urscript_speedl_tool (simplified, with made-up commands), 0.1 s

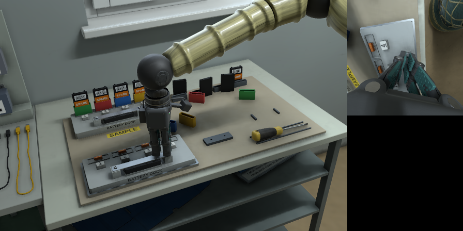R -64 590 762, 0 100 0, -8 0 -100, 7. Base. Camera 667, -3 54 84, 100 5 0

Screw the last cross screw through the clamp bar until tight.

speedl(in_tool([0.001, -0.022, 0.000, 0.01, -0.01, 1.92]), a=5)
rq_move(255)
set_base([0.000, 0.000, 0.00])
